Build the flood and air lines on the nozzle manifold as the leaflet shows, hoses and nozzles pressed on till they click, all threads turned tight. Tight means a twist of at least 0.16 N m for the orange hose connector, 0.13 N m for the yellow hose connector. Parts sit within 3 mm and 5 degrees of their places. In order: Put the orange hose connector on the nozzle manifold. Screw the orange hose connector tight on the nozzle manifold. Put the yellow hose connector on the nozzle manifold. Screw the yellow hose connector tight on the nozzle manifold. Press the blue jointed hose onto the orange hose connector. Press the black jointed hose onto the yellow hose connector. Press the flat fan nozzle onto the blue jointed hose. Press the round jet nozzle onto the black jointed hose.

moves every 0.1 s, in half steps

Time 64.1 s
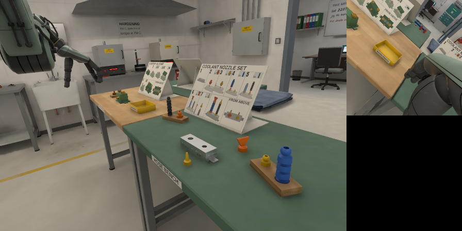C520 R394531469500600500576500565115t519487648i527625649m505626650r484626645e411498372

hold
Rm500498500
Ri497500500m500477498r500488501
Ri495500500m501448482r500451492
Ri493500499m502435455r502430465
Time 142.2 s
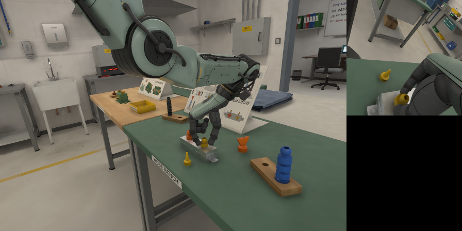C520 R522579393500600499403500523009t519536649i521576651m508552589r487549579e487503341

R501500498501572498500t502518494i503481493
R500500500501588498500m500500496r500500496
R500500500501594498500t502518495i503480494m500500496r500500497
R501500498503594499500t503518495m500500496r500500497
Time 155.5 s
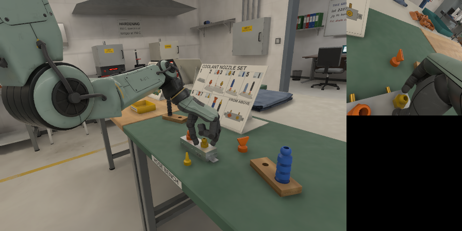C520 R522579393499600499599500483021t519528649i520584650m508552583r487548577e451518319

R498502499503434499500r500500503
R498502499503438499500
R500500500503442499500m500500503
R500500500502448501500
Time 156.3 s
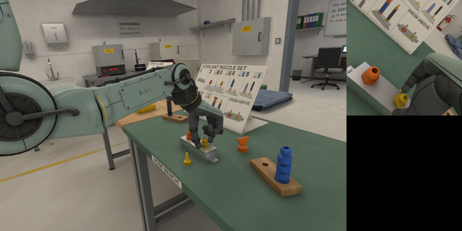C520 R522579393500600499577500564021t519528649i520585650m508552589r487548580e444519306

R500500500502452501500
R502500501500452500500
R500500500500450500500
R500500500501448503500
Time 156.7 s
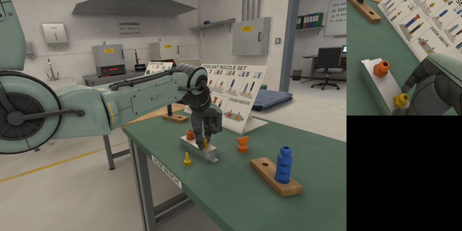C520 R522579393501600499547500588021t519528649i520585650m508552589r487548580e446519308

R503500499501448503500
R501500498500446500500
R500500500500442500500
R502500501499434502500
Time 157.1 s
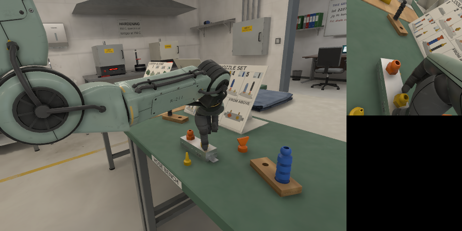C520 R522579393501600500507500600021t519528649i520585650m508552589r487548580e454518313

R502500501499428502500
R502500501499424502500
R500500500497416501500
R501500498497410501500
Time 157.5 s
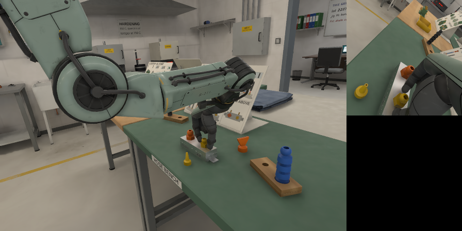C520 R522579393501600500450500586021t519528649i520585650m508552589r487548580e469514323

R501500498496406503500
R500500500496406503500
R499498502497418501500
R499498502497434501500
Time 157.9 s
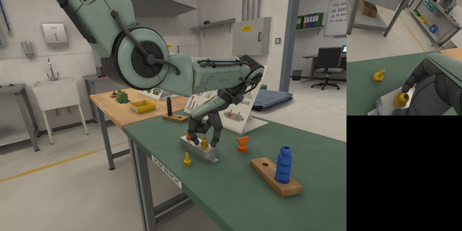C520 R522580393501600501406500535021t519528649i520585650m508552589r487548580e484506336

R500498500497460501500
hold
hold
hold
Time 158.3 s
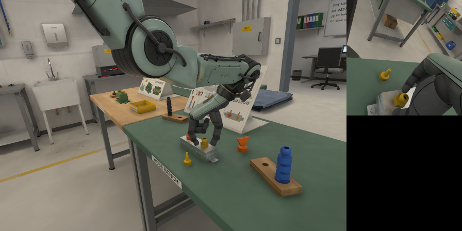C520 R522579393500600500402500518021t519528649i520585650m508552589r487548580e487503341

R498502499500490500500t500501500i500498500
R498502499500482500500t500505500i500495500
R500500500500482500500
R500500500500486500500t500505500i500495500
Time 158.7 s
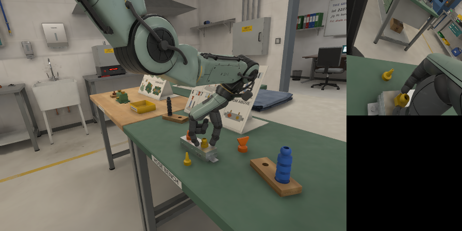C520 R522580393500600500400500508015t519532649i520581650m508552589r487548580e488502343

R500500500498486499500t500504500i500495500
R500500500498484499500t500504500i501495500
R500500500500486500500t500504500i501494500
Rt500501500i500499500
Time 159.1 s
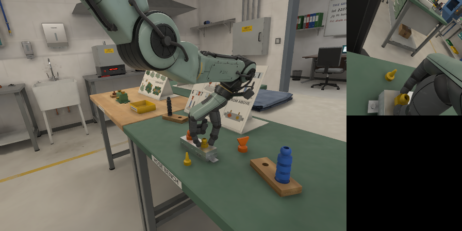C520 R522580393500600500400500497010t519535649i521577651m508552589r487548580e489500345

Rt500507498i501490497m500501499r500500499
R500500500500504500500t502516495i503482494m500500496r500500497
R500500500500526500500t502523492i504475491r500500496
R500500500500550500500m500500496
